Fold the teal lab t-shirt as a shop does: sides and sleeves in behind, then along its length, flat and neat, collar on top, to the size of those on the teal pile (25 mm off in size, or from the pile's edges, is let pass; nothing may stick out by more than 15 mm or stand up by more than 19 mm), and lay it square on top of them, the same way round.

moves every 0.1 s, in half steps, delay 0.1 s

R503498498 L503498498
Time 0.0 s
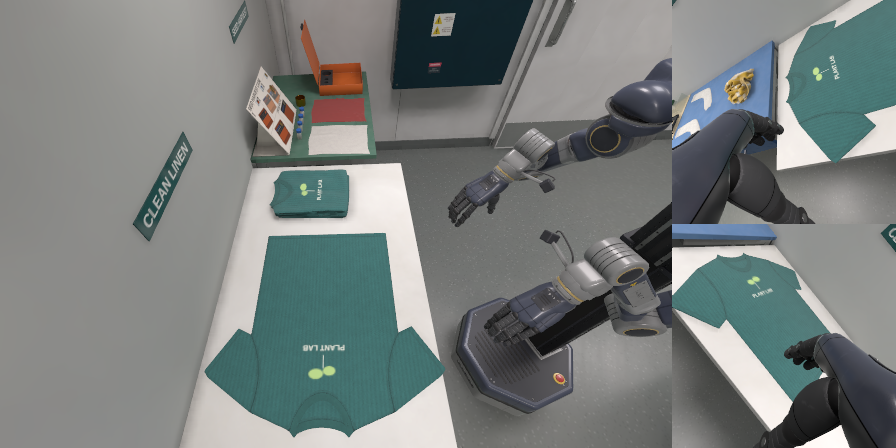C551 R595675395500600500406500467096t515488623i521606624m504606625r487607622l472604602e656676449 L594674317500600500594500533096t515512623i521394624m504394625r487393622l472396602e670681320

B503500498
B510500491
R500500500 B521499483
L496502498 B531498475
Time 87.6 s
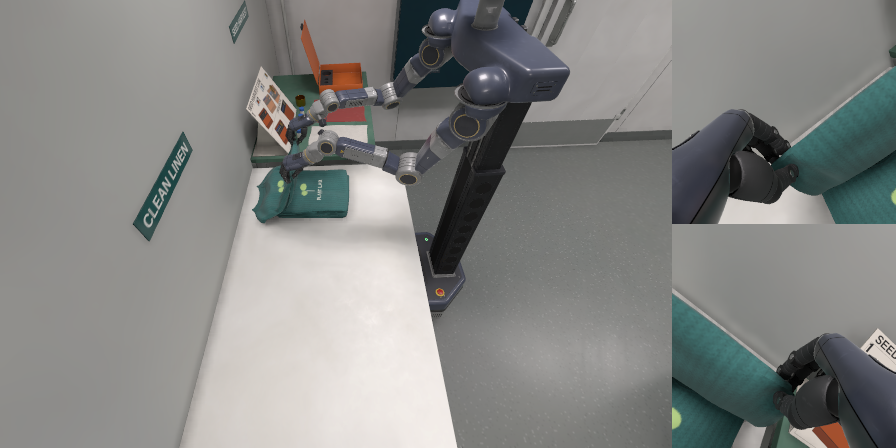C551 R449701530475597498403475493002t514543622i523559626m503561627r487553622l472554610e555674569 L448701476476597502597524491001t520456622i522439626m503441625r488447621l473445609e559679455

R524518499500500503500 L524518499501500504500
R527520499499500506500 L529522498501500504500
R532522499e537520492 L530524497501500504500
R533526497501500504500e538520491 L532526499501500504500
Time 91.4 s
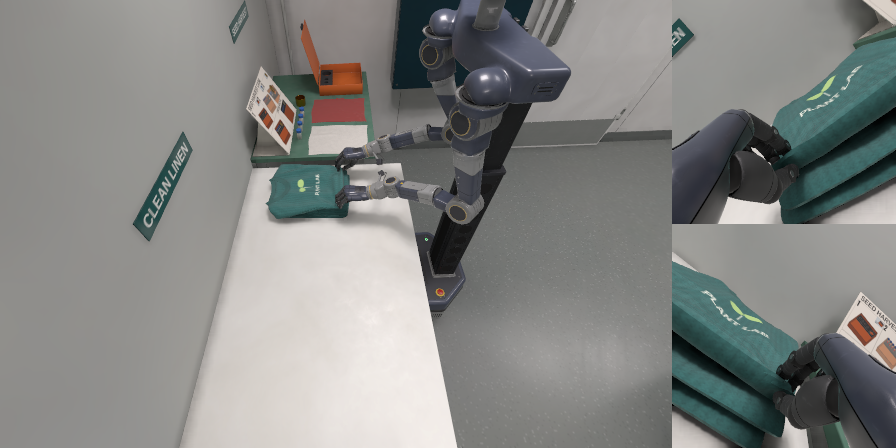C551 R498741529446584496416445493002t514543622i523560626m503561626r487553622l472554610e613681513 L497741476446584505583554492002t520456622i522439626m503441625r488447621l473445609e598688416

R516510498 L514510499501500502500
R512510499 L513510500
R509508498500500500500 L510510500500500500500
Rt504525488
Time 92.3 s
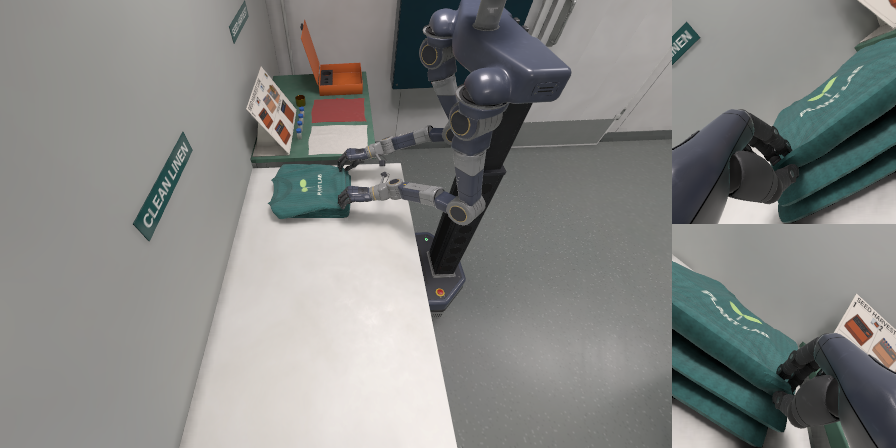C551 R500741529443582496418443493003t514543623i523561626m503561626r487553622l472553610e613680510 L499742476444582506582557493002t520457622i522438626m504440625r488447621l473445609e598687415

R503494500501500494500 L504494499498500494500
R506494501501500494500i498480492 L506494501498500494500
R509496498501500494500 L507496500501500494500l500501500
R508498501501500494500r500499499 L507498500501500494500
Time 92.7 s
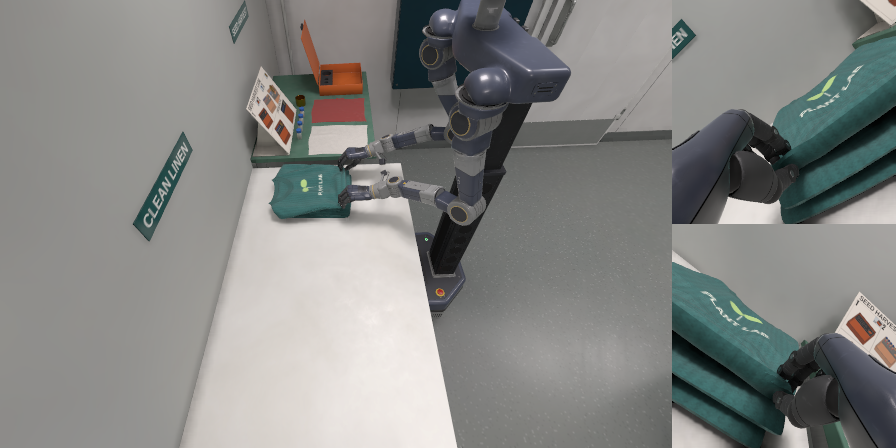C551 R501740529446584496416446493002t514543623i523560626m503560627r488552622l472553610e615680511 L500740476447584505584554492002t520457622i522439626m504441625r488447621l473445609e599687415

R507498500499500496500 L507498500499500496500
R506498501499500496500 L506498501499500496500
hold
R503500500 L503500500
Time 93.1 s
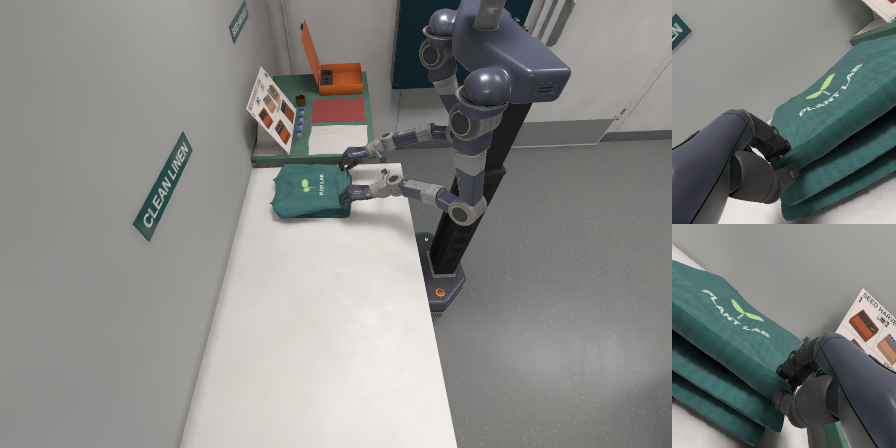C551 R502740529449586496414449493002t514543623i523560626m503560627r487552622l472553610e616680512 L501740476450586505586551492002t520457622i522439626m504441625r488447621l473446609e599687414

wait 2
L503498500
R503498500502500499500t503519491i497485494m501490495r500501500l500502500 L503498500499500498500t498483492i498516494m501507497r500499500l500498500
R503496500500500497500t502502498i497495497m501498497r500507500l499508500 L503496500t497499499i498506498m500500499r500493501l500494500
R504494499t501492501i498499499m501499498r500508500l500507500 L503494500500500497500t496509502i499501499m500498500r500492500
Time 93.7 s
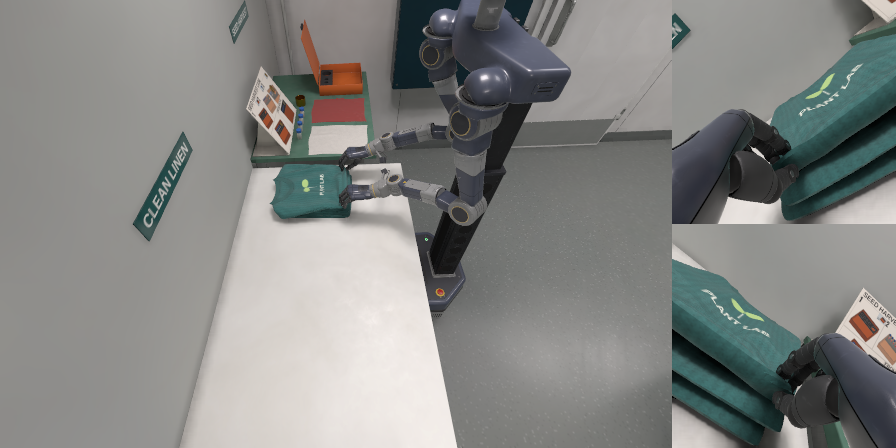C551 R502740529450586496414450493002t514543623i523560626m503560627r487553622l472554610e616680512 L501740476450586505586550492002t519457622i522439626m504441625r488447621l473445609e599687414

R504494499500500497500t501484502i499507500m501507499r501509499l501512500 L504494499t496517502i499494499m500492500r500488500l500492500
R504494499t500483502i500509500m500508500r500509500l501509500 L504494499499500498500t496517501i500493499m500491500l500493500
R503496500t500487501i500509500m500508500r500507500e493496485 Lt497513500m500494500r500494500l500492500
Rt500496500i500503500m500502500l500504500e488496474 Lt499503500i500498500m500498500l500494500
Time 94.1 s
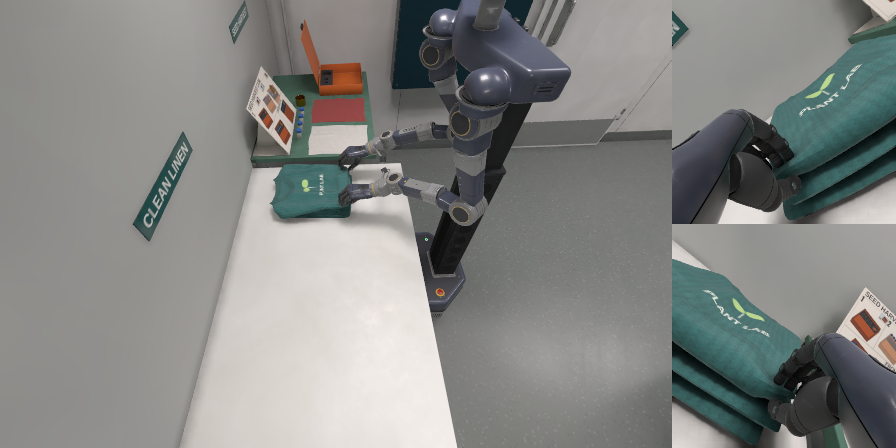C551 R502739529451587496413451493021t515529624i521565626m504565625r488563621l472566610e617679512 L502739476451587505587549492022t515471625i521435625m504434625r488435621l473437609e600687414

Rt500501500i500499500r500502500e486496475 Lt500498500m500501500
Rt500500499i500501500m500502500r500504500l500504500e489496478 L501498502502500499500t501500500i500498500m500498500r500496500l500495500
R501496502500500497500t500499500 L503496500500500497500t501501500
R502494503499500496500t500496500i500505500m500505500r500506500l500505500 L503496498499500496500t501505500i500495500m500495500r500494500l500494500
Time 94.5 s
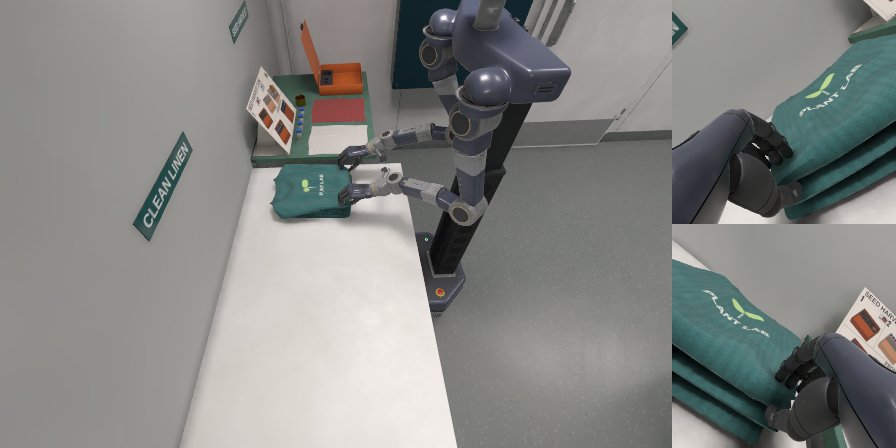C551 R502739529452587497413451493028t515525624i521568625m504568625r488568622l472570610e615678507 L502739476452588505587548492028t514475624i521432625m504432625r488432621l473430609e600687414

R504494505499500496500r500504500 L504494495499500496500
R504494509501500494500t500494500i500506500m500505500r500505500l500506500 L504494492499500496500t500505500i500495500m500495500r500495500l500495500
R504494512501500494500m500504500r500504500 L505494486500500493500t500504500i500496500m500496500l500496500
R505494516500500493500t500495500i500504500m500505500r500504500l500505499 L504494482500500493500t500505500i500495500m500495500r500495500l500495500
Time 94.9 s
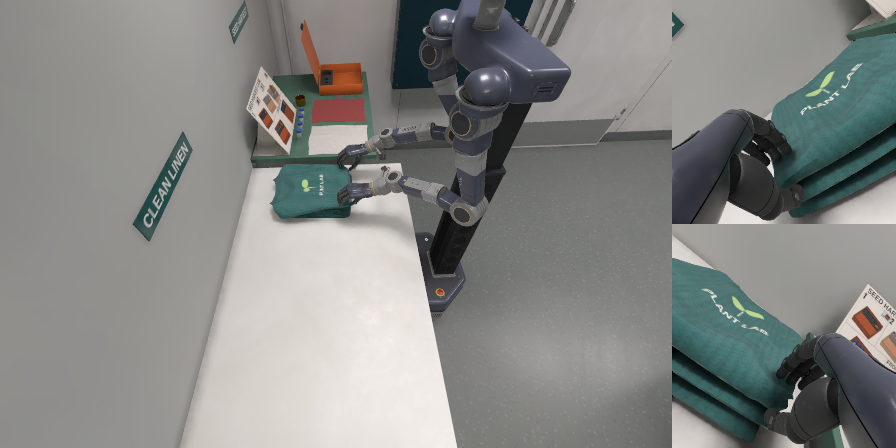C551 R503738530455589496411455493037t515521624i521573625m504573625r487574622l472575610e614678506 L502738475455589504589545492037t515479624i521427625m504427625r488426621l473424609e601687413

R507492525501500492500t500496500i500503500m500504500r500504500 L505492476500500493500t500504500m500496500
R507490530503500490500t500495500i500504500m500505500r500505500l500504500 L507490472500500490500t500505500i500496500m500495500r500495500l500496500
R506482531502500489500m500503500 L506484468499500488500i500497500r500497500
R502478529500500487500t500497500i500503500m500503500r500503500l500503500 L503478470499500488500t500503500i500497500m500497500r500497500l500497500e505494484
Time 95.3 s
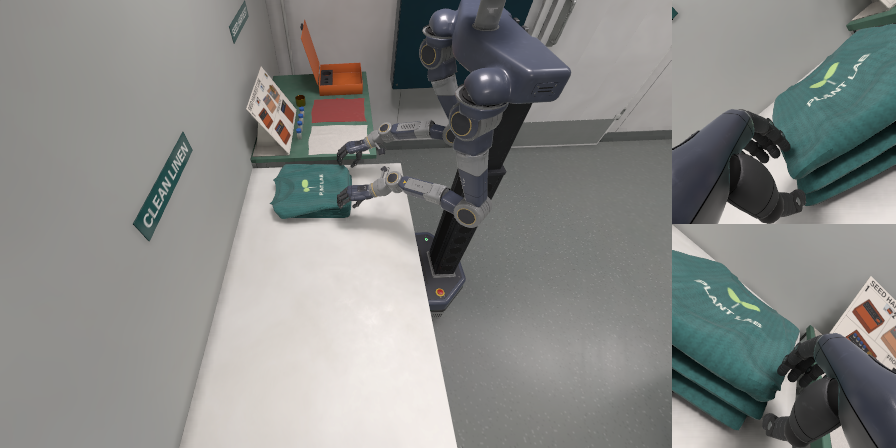C551 R504737535461592497408461493048t515516624i521578625m504579625r487579622l472581609e612679506 L503737469461592504592539492048t515484624i521422625m504422625r488421621l472419609e603686411

R496476518500500490500i500502500m500501500 L497476482498500491500
R492474509500500493500t500498500i500502500m500502500r500502500l500502500 L492474493498500491500t500502500i500498500m500498500r500498500l500498500
R489470506501500492500m500501500r500501500 L489470496498500491500
R488466507501500492500t500498500i500502500m500502500r500502500l500502500 L486466495498500491500t500502500i500498500r500498500l500498500
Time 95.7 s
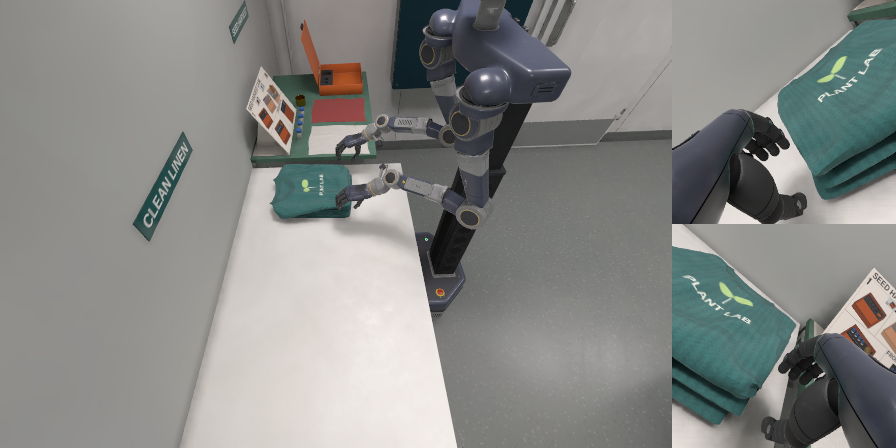C551 R503732539468595497406468493053t515513624i521581625m504581625r487582622l472584609e609680506 L503732465469595503594532491054t515487624i521419625m504419625r488418621l472416609e603685409

R485462507500500490500r500501500 L485462494500500490500r500499500l500499500
R485460507502500489500t500498500i500502500m500502500r500502500l501502500 L484460495499500488500t500502500i500498500m500498500r500498500l500499500
R483458508502500489500r500501500 L482458493499500488500r500499500
R483458508499500488500t500498500i500502500m500502500r500502500 L482458493499500488500t500502500i500498500r500498500l500498500
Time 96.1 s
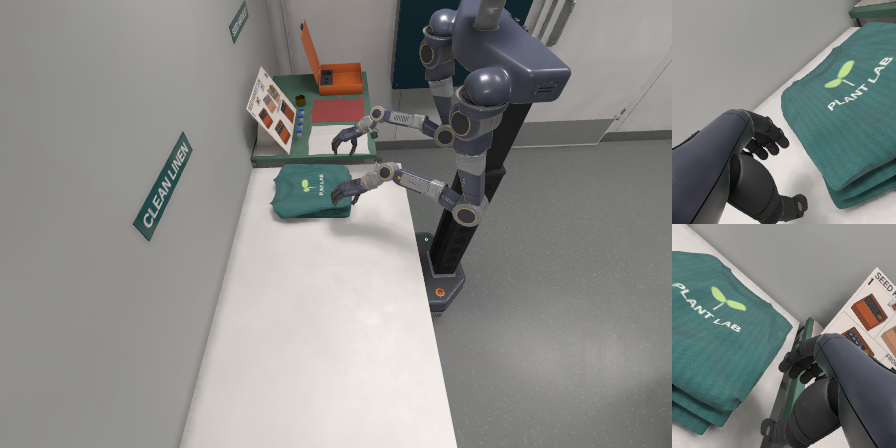C551 R500724541476597499403476492057t515511624i521583625m504583625r487583622l472586609e605683510 L499724464476597502597524491057t515489624i521417625m504417625r487417621l472414609e601687414

R483458508499500488500m500501500r500501500 L485458494499500488500
R485460507502500489500t500498500i500502500m500502500r500502500l500501500 L485460494499500488500t500502500i500498500m500498500r500498500
R486464505503500490500m500501500 L486462495498500491500
R488466504501500492500t500498500i500502500m500502500r500502500l500502500 L488466494498500491500t500502500l500499500
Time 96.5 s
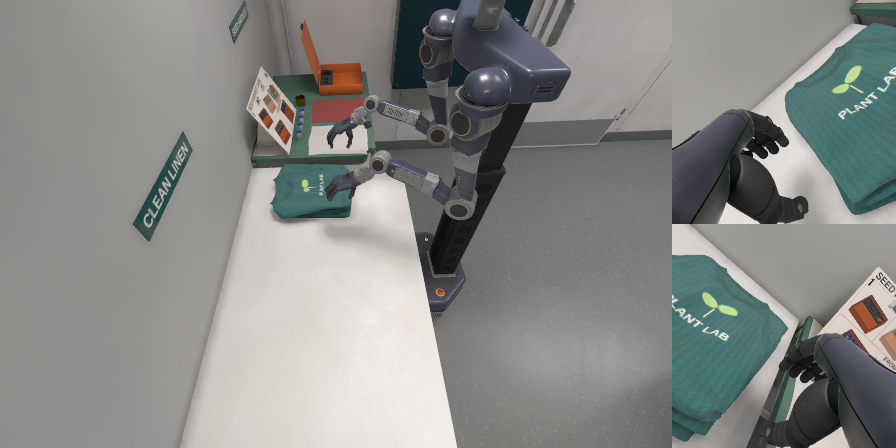C551 R496715543485599499401485492061t515509624i521585625m504585625r487585622l473587609e599687521 L496715462485599502598515490061t515491624i521415625m504416625r487415621l472412609e596689423

R491470504500500493500 L488472494498500491500i500499500r500499500
R492478503500500493500 L492478496
R496488501 L498488497500500497500
hold
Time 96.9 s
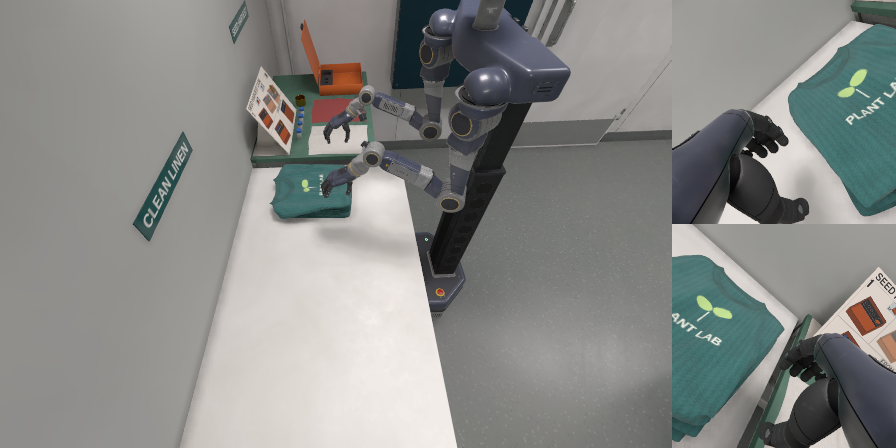C551 R494709544491600499401491493064t515507624i521586625m504586625r487587622l473589609e594690532 L493709461491600501599509490064t515493624i521414625m504414625r487414621l472411609e591690432

hold
hold
hold
hold
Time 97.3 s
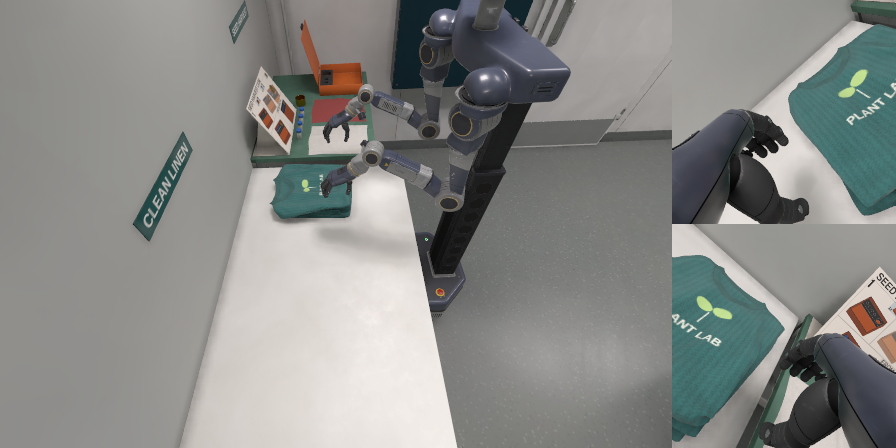C551 R494708544492600499401492492064t515507624i521586625m504586625r487587622l473589609e593690533 L493709461492600501599509490064t515493624i521414625m504414625r487413621l472411609e591690432

R501500502 L501500502
R501500502 L501500502
hold
hold
R508498491498498501500 L508498507501500502500i500499500m500499500r500499500l501499500
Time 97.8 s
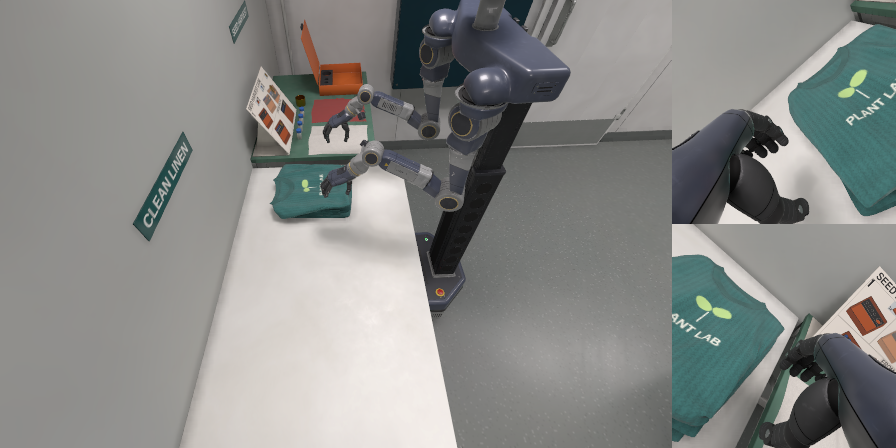C551 R494709544492600499401492492064t515507624i521586625m504586625r487587622l473589609e593690533 L493709461492600501599509490064t515493624i521414625m504414625r487413621l472411609e591690432

R514498482495496504500t500499500i500501500m500501500r500501500l500501500 L513498518504502502500t500501500m500498500
R516500475492496503500 L518500524507504502500
R519500473491496502500 L521500524510506503500t500501500i500499500r500499500l500499500
R521498469491494502500t500499500r500501500e516492458 L522498529510506503500t500501500
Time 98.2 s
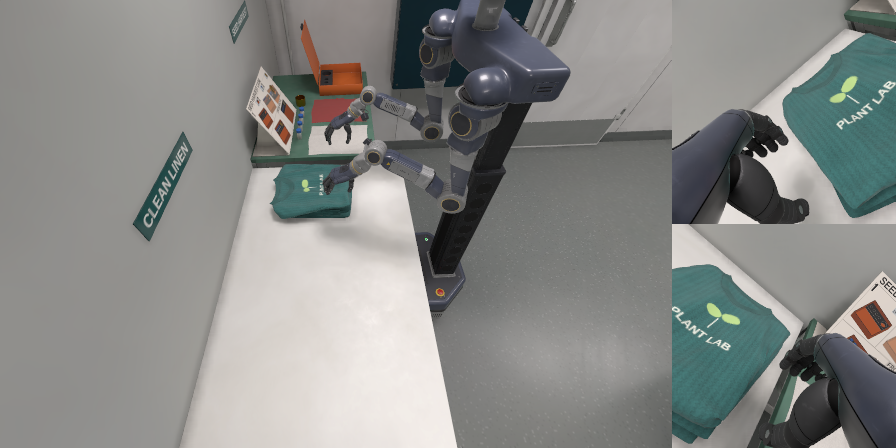C551 R496709540490599495401489490066t515507624i521587625m504587625r487588622l473589609e595689529 L496709466490599505599510488066t515493624i521413625m504413625r487413621l473411609e592690430

R522498466491494504500t500499500i500501500m500501500l500502499e518490454 L523500530510506503500t500501500i500499500r500499500
R523500467491494504500e519490458 L524500532511506504500t500501500r500499500l500499500
R523500467490494503500t500499500i500501500m500501500r500501500e519488463 L523500530511506504500t500501500i500499500m500499500r500499500l500499500
R521500469490494503500m500501500e516488465 L520498530510504503500t500501500
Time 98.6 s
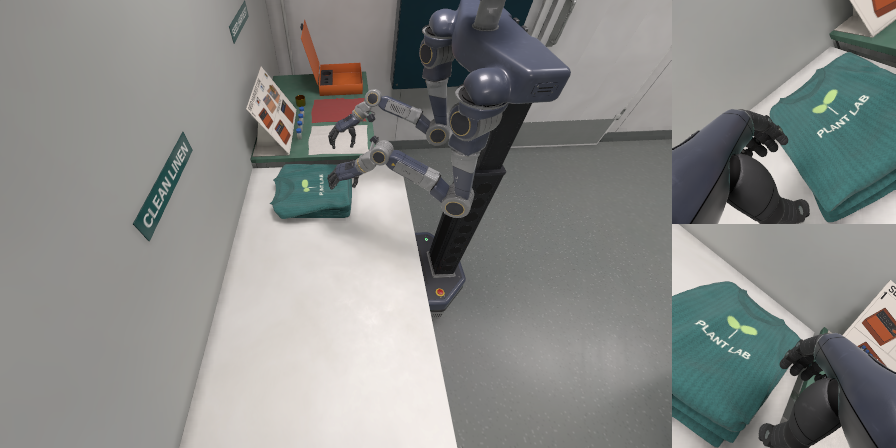C551 R501709531488598486402486486067t515506624i521588625m504588625r487588622l473588610e600686517 L501709473488598514598515484067t515494624i521412625m504412625r487411621l473410609e596689423

R518500471491494504500t500498500i500501500m500501500r500501500l499504499 L520500530510504503500t500502500i500499500m500498500r500499500l500499500
R517500477492496503500 L518500524507504502500
R515498481494498502500 L515500519506504501500t500501500
R510498490497498500500 L508498511
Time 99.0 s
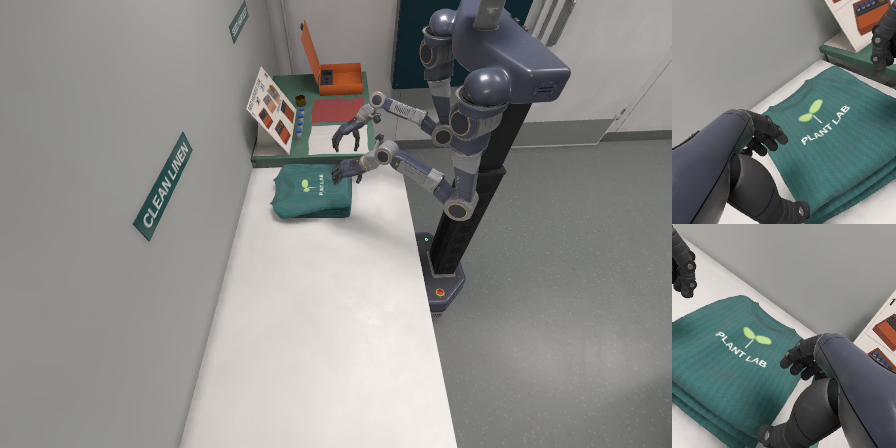C551 R504709526486597481403483484069t515505624i521589625m504589625r487589622l473591609e603684512 L504709479487597520597517483070t515496624i521411625m503411625r487411621l473410609e597689421

hold
L503500500
L503500500501500502500
hold
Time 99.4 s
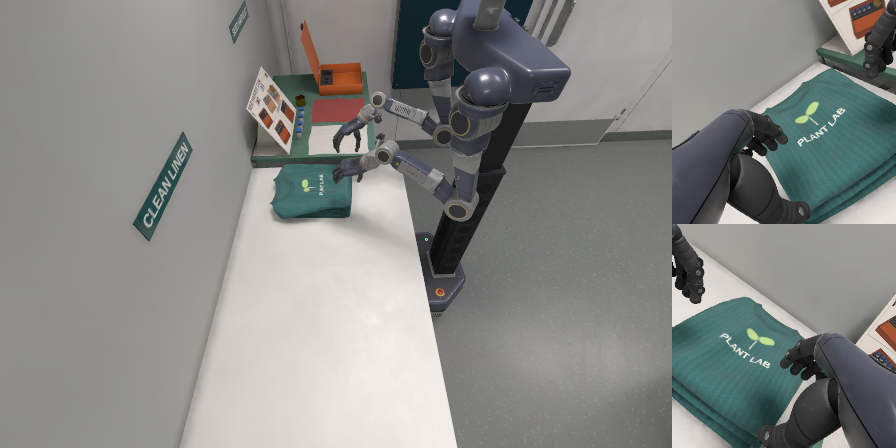C551 R505709525486597480403483484070t515504624i521589625m504589625r487589622l472591608e604684511 L504709480487597521597517482070t515496624i521411625m503411625r487411621l473410609e597689420

hold
R490494490500496500500t501502500i500499500l500499500 L494494489500504503500t500499500i500501500r500501500
R475490481503492500500t500501500r500499500 L486490478500508503500t500495500i500504500m501502500r500502500l500501500
R467486477504490499500t501506500i500497500m500498500 L481486472499508506500t500498500i500502500
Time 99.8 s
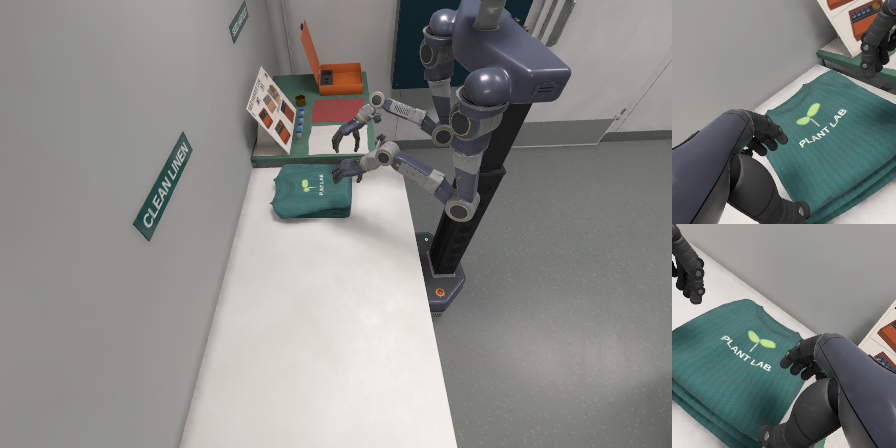C551 R503708524487597480403483481069t515505624i521588625m504589625r487589622l473590609e603685513 L503708478486597521596518480069t515495624i521412625m503411625r487411621l473410609e597689420

R465484474504488499500t500502500i500498500r500498500l500499500 L480484470500510507500t500493500i500504500m500503500r500502500l500501500
R460482470504488499500t500505500i500497500 L479484466500512507500t500499500i499500500
R457480467506486498500t499500500i499500500r500498500l500498501 L477480463499512508500t500495500i500504500r500502500l499499499
R455480464506484498500i500499500m500499500 L474480459499514508500t500501500i500501500m500502500r500502500l499498499
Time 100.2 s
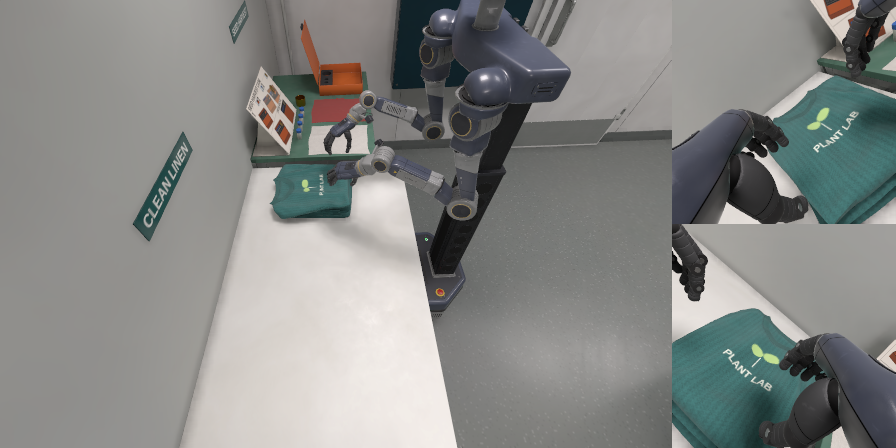C551 R494704518490598483405485472063t515509624i521586625m504587625r487587622l473589609e596689530 L498705471483596522593523473061t515490625i521415625m504413625r487413621l474415610e598689421

R452480464506484498500t500499500m501500500r500498500l500498500 L471480459499514508500t500499500m500503500r500503500l499498499
R448478462504484499500m500498500l500499500 L470480457499514508500t500496500i500502500m500502500l499498499
R447476460506482501500t500501500i500498500m500497500r500498500l500499500 L470480455499516508500t500499500i500501500m500503500r500502500l499497498
R446474458507482500500t500505500i500498500m500499500 L471478452499516508500t500496500i500503500m500501500l499498498
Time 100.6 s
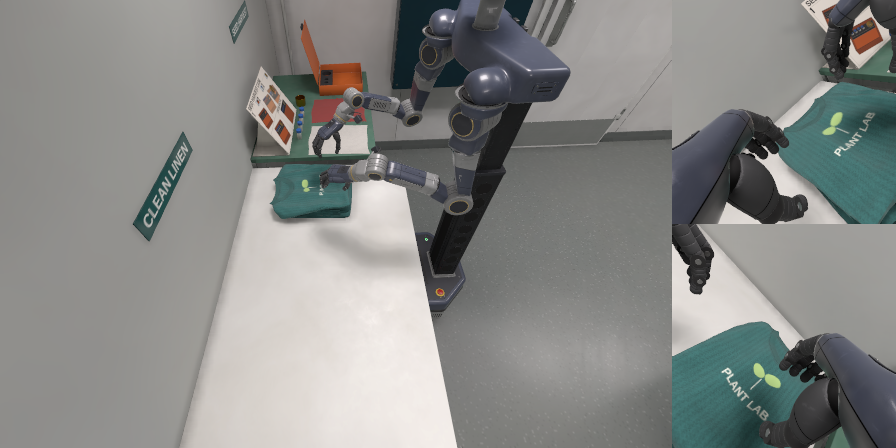C551 R483700510494599487409489459062t515508624i521585625m504586625r487586622l473587609e576687555 L491700462479595524588529462057t515488625i521417625m504416625r487416621l473417611e595690428

R446472458506482498500t500502500m500498500r500498500l500498500 L470476450498516511500t500500499i500501500m500503500r500502500l499495498
R447474457504482499500t500506500i500497500m500498500 L471478452498516511500t500496500i500502500m500501500l499500498e440494560
R449476459506484501500t500501500i500498500m500497500r500498500l500498500 L471480452499514508500t500499500m500503500r500503500l500500499e431488558
R450476460506484501500t500504500i500498500m500499500 L472480456499514508500t500496500i500503500m500501500l500503500
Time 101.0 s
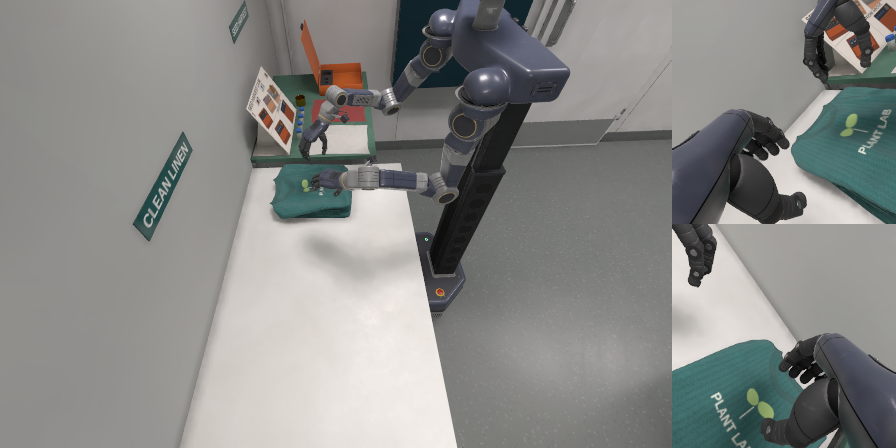C551 R471695500497600492416493447055t515513624i521582625m504583625r487584622l473585609e554677562 L484696451475593526580535452052t515486624i521419625m504418625r487418621l472415609e585689439

R449476463506484501500t500499500r500498500l500498500 L472480456497514510500t500500501i500502500m500503500r500503500l500503500
R452478464506484501500m500499500l500499500 L474480459499514508500t500496500i500502500m500501500
R456478465504484499500t500499500m500500501r500498500l500498500 L475480461498514507500t499500500m500503500r500502500l500503500
R461480469504486499500t500505500i500498500m500499500l500499500 L477482463498512507500t500496499i500503500m500501500
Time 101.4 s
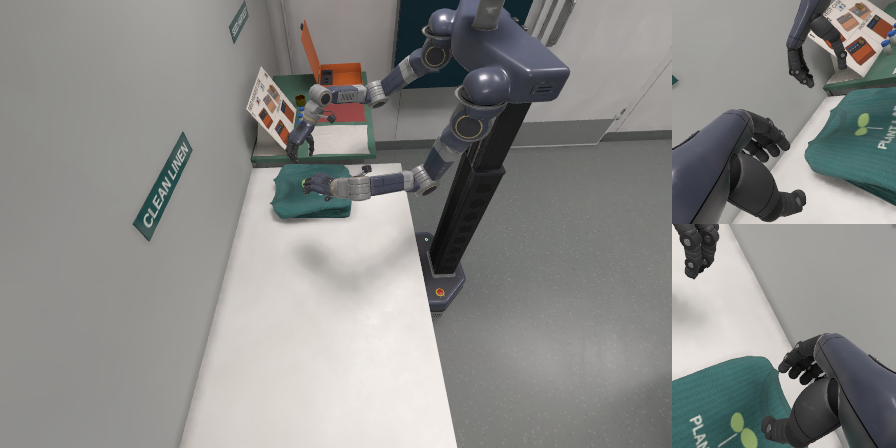C551 R459690492499600496423496436054t515513624i521581625m504582625r487582622l473584609e538666559 L477691442472592528572539443047t515483625i521421625m504420625r487421621l473419609e570686446

R465482471504488499500t500501500m500497500r500498500l500498500 L479484466499510506500t500500499i500502500m500503500r500502500l500502500
R471484475504490499500t500505500i500497500m500498500r500499500l500499500 L485486471499510506500t501496500i500502500m500501500
R476486478503492500500t500499500i500499500m500498500e470464480 L487488477499508506500t500501500m500502500
R487492490501496502500e482478489 L493492488
